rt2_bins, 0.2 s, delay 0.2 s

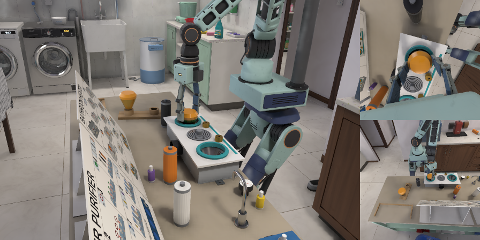R 393 150 929, -1 0 -100, -87 -50 0, 71. Base. Camera 753 1117 1361, -29 -86 -41, -95 31 2

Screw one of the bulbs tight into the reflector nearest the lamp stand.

0 128 128 128 127 128 38 133 128 128 128
